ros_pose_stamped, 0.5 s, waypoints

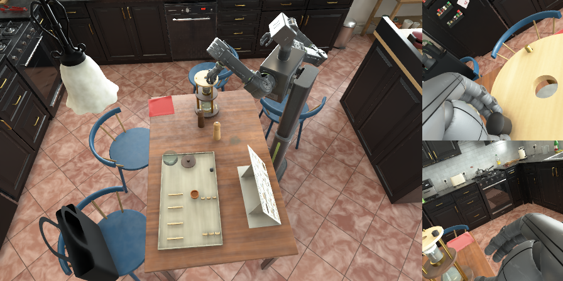R 301 -344 448, 8 86 -50, 100 -9 0, 27, tips 13 20 105, 18 59 106, 3 59 106, -11 60 102, -23 61 92. L 459 102 349, 0 0 -100, -48 -88 0, 22, tips 12 -21 105, 20 -56 105, 6 -56 105, -8 -34 55, -18 -33 50. Base. Camera -268 1220 1516, 32 -49 -81, -84 -55 0
right_pose: {position: {x: 0.3010, y: -0.3435, z: 0.4475}, orientation: {x: -0.639, y: -0.585, z: -0.368, w: 0.337}}
right_gripper: {position: 0.0271}
right_thumb: {thumb_x: 0.0126, thumb_y: 0.0195, thumb_z: 0.1046}
right_index: {index_x: 0.0177, index_y: 0.0591, index_z: 0.1057}
right_middle: {middle_x: 0.0030, middle_y: 0.0593, middle_z: 0.1058}
right_ring: {ring_x: -0.0106, ring_y: 0.0598, ring_z: 0.1025}
right_little: {little_x: -0.0231, little_y: 0.0609, little_z: 0.0922}
left_pose: {position: {x: 0.4593, y: 0.1025, z: 0.3489}, orientation: {x: -0.968, y: 0.250, z: 0.003, w: 0.001}}
left_gripper: {position: 0.0225}
left_thumb: {thumb_x: 0.0125, thumb_y: -0.0212, thumb_z: 0.1046}
left_index: {index_x: 0.0196, index_y: -0.0564, index_z: 0.1054}
left_middle: {middle_x: 0.0055, middle_y: -0.0562, middle_z: 0.1054}
left_ring: {ring_x: -0.0081, ring_y: -0.0337, ring_z: 0.0552}
left_little: {little_x: -0.0177, little_y: -0.0330, little_z: 0.0496}
base: {forward: 0.0000, left: 0.0000, turn_left: 0.000}

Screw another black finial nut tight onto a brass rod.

right_pose: {position: {x: 0.3011, y: -0.3424, z: 0.4479}, orientation: {x: -0.639, y: -0.586, z: -0.368, w: 0.337}}
right_thumb: {thumb_x: 0.0125, thumb_y: 0.0195, thumb_z: 0.1046}
right_ring: {ring_x: -0.0106, ring_y: 0.0590, ring_z: 0.1024}
left_pose: {position: {x: 0.4593, y: 0.1025, z: 0.3489}, orientation: {x: -0.790, y: 0.612, z: 0.001, w: 0.000}}
left_gripper: {position: 0.0029}
left_thumb: {thumb_x: 0.0144, thumb_y: -0.0442, thumb_z: 0.0969}
left_index: {index_x: 0.0182, index_y: -0.0459, index_z: 0.1016}
left_middle: {middle_x: 0.0048, middle_y: -0.0467, middle_z: 0.1010}
left_ring: {ring_x: -0.0081, ring_y: -0.0337, ring_z: 0.0520}
left_little: {little_x: -0.0177, little_y: -0.0330, little_z: 0.0476}
base: {forward: -0.0001, left: 0.0001, turn_left: 0.000}
